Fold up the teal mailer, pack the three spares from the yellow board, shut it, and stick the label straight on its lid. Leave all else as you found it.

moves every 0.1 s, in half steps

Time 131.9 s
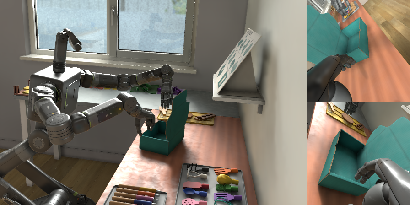C517 R495649611515598509565484574050t515514624i524579625m506579625r490540566l478539560e413622542 L522653727503600492505508600096t515525616i521382617m504381618r488381615l472387596e454631770

R475492477504520504500 L480500619506476506500t500500499
R476492476504520504500 L480498622504474504500t500499500
R475492477506520503500 L480500622506474506500
R476492479506518503500 L482500607506478503500
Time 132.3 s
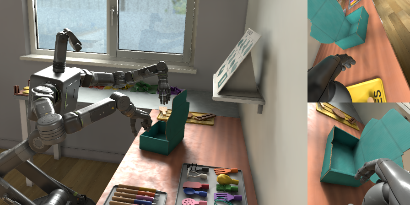C517 R491648606514599510574483565050t515514624i524579625m506579625r490540566l478539560e406621538 L519653748502600495490505599096t515525616i521382616m504382618r488381615l472387596e446629780

R483496486 L488498565504488501500
L496498524
L500498500501500501500
hold
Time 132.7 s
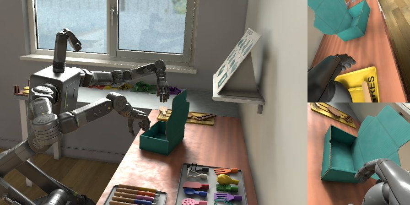C517 R489647604513598511578483560050t515514624i524579625m506579625r490540566l478539560e404620537 L517653760500600497482503598096t515524616i521382616m504382618r488381615l472387596e443629783

hold
B501505495
B505517482
B510532466
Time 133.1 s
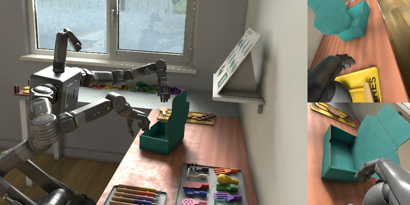C517 R488647604514598511579483559050t515514624i524579625m506579625r490540566l478539560e402620539 L518653759500600498483502599096t515524616i521382616m504382618r488381615l472387596e447628784

B514544452
B517552444
B518554442
B517552444
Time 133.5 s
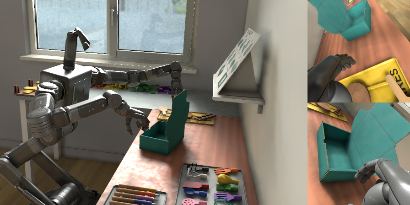C517 R487647606515599508587483546050t515514624i524579625m506579625r490540566l478539560e392620555 L542654754499600497500503600096t515524616i521382616m504382618r488381615l472387596e473628789

B514544452
R496498496 B510532465
B506517481
hold
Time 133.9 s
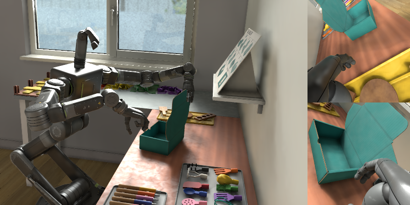C517 R486647608516599506592483536050t515514624i524579625m506579625r490540566l478539560e385620567 L557654748499600497511503599096t515524616i521382616m504382618r488381615l472387596e493628791

hold
hold
L499500504
hold
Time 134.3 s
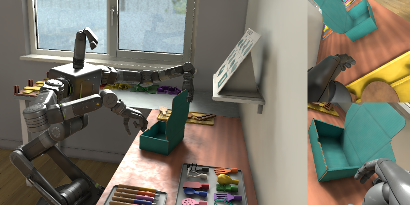C517 R485647606516598507592483536050t515514624i524579625m506579625r490540566l478539560e385620566 L556653747499600498511502599096t515524616i521382616m504382618r488381615l472387596e492628791

hold
hold
hold
L499540504
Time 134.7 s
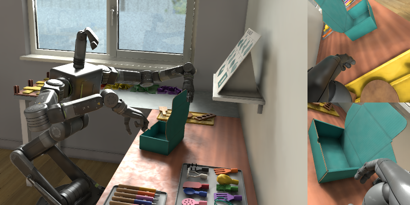C517 R486647607516599507592483536050t515514624i524579625m506579625r490540566l478539560e385620567 L556653748499600497511503599096t515524616i521382616m504382618r488381615l472387596e492629791

L501582513
L501598513
L501578507
L499562501
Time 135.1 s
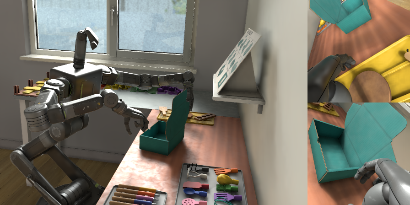C517 R486647607516599507592483536050t515514624i524579625m506579625r490540566l478539560e385620567 L557669750499600497511503599096t515524616i521382616m504382618r488381615l472387596e490635792

L497552500
L497530500
L497512500
hold
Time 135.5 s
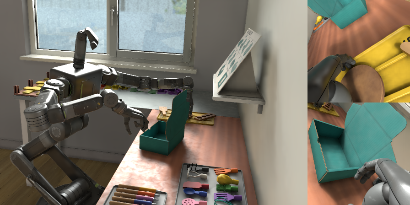C517 R486647607516599507592483536050t515514624i524579625m506579625r490540566l478539560e385620567 L557677750499600497511503599096t515524616i521382616m504382618r488381615l472386595e489638792

hold
hold
hold
L499496499
L500496497
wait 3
Lt500495503i500504503m500505504r500507504l500505504
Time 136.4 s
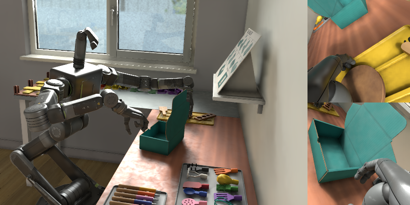C517 R486647607516599507592483536050t515514624i524579625m506579625r490540566l478539560e385620567 L557677749499600498511503599096t515524616i521382616m504382618r488381615l472386595e490638791

Lt500489507i500509507m500511507r500512507l500510508
Lt500489507i500510507m500512507r500513506l500511507
Lt500492504i500512506m500513504r500512504l500508505
Lt500497501i500505502m500502500r500505501l500503502
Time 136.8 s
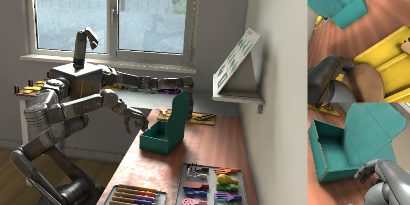C517 R486647607516599507592483536050t515514624i524579625m506579625r490540566l478539560e385620567 L557677749499600497511503599096t515517621i521390622m504392625r488395621l472397603e490638791

Lt500486504i500508503r500503500
Lt500474506i500510503m500501500
Lt501467506i499515504m500505501
Lm500507501r500504501
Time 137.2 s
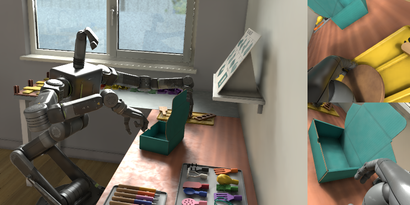C517 R486647607516599507592483536050t515514624i524579625m506579625r490540566l478539560e385620567 L557676749499600497511503599096t514514622i522390622m504392624r488396621l472398604e490638791

Lt501471505i499517505
hold
Li499516505
hold
L497498500
L497482500
L499462499
L499436499
